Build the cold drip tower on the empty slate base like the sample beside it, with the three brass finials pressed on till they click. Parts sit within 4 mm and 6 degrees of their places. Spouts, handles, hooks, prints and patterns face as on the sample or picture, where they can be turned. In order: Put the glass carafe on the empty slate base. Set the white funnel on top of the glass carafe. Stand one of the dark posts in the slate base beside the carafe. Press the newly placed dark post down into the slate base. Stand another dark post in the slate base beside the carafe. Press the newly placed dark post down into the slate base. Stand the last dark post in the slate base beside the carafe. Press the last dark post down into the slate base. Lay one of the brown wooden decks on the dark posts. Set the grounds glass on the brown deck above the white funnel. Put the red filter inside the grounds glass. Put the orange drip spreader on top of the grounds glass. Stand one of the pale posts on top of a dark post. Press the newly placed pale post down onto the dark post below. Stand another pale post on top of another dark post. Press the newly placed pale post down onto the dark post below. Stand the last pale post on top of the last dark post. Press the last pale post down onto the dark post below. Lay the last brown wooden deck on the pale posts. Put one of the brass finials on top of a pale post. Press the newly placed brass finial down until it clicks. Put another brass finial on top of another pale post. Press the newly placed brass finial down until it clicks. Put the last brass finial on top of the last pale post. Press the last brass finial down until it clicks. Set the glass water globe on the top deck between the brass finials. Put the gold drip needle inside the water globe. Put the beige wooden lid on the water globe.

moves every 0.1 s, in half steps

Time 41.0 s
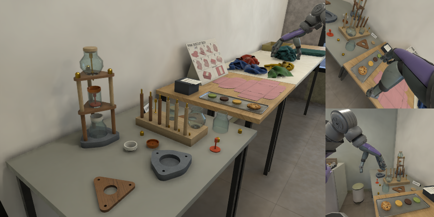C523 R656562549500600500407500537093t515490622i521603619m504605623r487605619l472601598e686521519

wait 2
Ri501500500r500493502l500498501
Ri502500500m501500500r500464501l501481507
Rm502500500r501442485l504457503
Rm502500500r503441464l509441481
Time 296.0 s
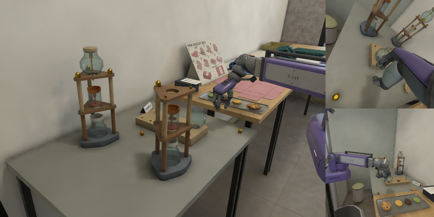C523 R579619519499600500408499460029t515525622i524569623m506570623r491532578l482532570e613568511

R579558500501464499500
R576554494500462500500
R573550491499462499500
R566542487500462497500
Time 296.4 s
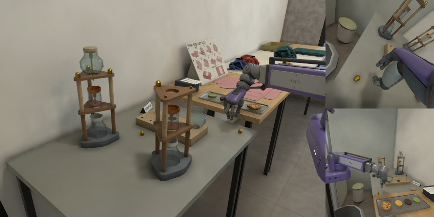C523 R595631519499600500421499438029t515525622i524569623m506570623r491532578l482532570e622577515

R560538485500464497500
R539532487500476497500
R518526492
R504516498
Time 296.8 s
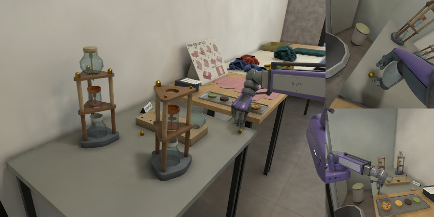C523 R603638516500600500433500426029t515525622i524569623m506570623r491532578l482532570e625582516

R500506500500500500500
R500500500
hold
hold
R500506500
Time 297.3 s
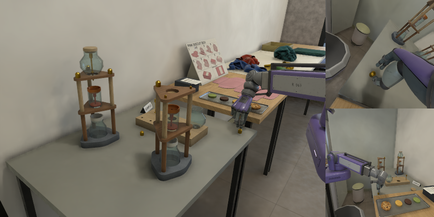C523 R603639516500600500433500426029t515525622i524569623m506570623r491532578l482532570e626583516

R500516500
R500526500
R500530500
R500528500
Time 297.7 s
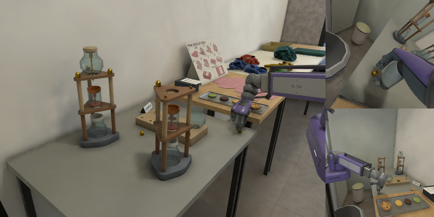C523 R603643516500600500433500426029t515525622i524569623m506570623r491532578l482532570e625587516

R500522500
hold
R500504500
R501500499
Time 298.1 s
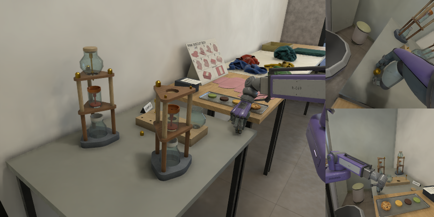C523 R603646516500600500433500426029t515525622i524569623m506570623r491532578l482532570e625589517

Rt500504500i500497500m500496500
Rt500505500i500493500m500494500
Rt500505500i500495500
Rt500504500i500495500m500494500
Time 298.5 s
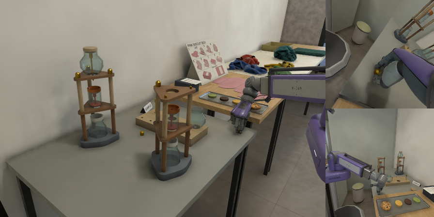C523 R604646516500600500433500426020t515530622i524564623m506565623r491532578l482532570e626589516

Rt500504500i500496499
Rt500504500
Rt500502499i500499500m500498499
Rt501506498i499498500m500496498r500499497l501500498
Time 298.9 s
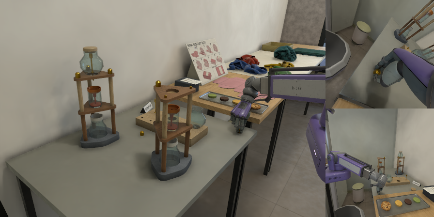C523 R604646516500600500433500426014t515532622i524561622m506562623r491532578l482532570e626589516

Rt501507497i499497499r501499496l501499496
Rt501508497i499496499m500494498r501499496l502499496
Rt500508498i500496499r500499496l502499496
Rr500499496l501500496
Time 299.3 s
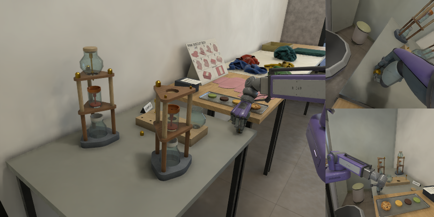C523 R604646516500600500433500426012t516533621i524560622m506561623r492530574l483531565e626589516

Rt499507498r500499496l501499496
R500496500r500499496l501499496
R497488500r500499496
R494478500
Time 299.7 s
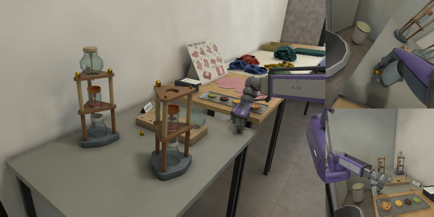C523 R603646516500600500433500426012t515533622i524560622m506561623r492529570l484530560e625589516

R479466505500510500500t500508497r500499496l500501499
R462456509500520500500
R445446512500528500500
R435438514501532501500t500509497r500500497l500500499
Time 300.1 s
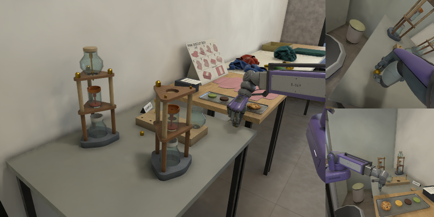C523 R597637518500600500425500434012t515533621i524560622m506561623r492528567l484531558e622582516

R427430511501536501500t500510497i499496499m499494497
R421424509500538500500t501511496m499493497
R420422507500540500500r500501498
R420422505501538501500r500501498
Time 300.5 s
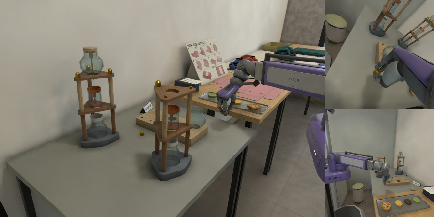C523 R582623521501600500411501455012t515534621i524560622m506560623r492528565l483531557e613570513

R418420498500538503500
R418420492500536503500
R419420485500536503500
R420420478501534501500
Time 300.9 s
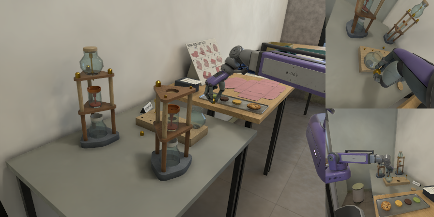C523 R565607520501600500402501479011t515534621i524560622m506560623r492529565l483531557e603557507

R422420469500532500500t500510497i499495499r499500498
R426424462499530501500
R436432460500524503500
R447442460500516503500
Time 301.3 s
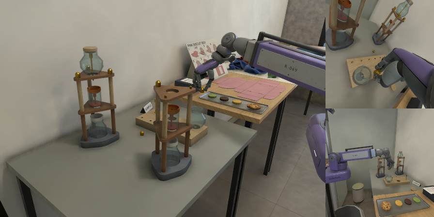C523 R550592513501600500400501499012t515533622i524559622m506560623r492529564l483531556e593545497

R455450461501512501500t499509497i499497499m500495498
R459454459500510500500t499508497
R455448448499510501500
R451442435499508501500t500509497
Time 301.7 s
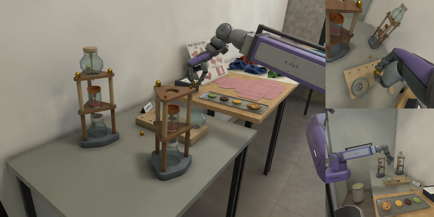C523 R541582504501600500400501507012t514533621i523559622m506560623r492529564l483531556e585537488

R449438423499506501500t501511497i500496499m500494498
R451440417
R457442411500500500500m500493497
R461446407500496500500i499496499
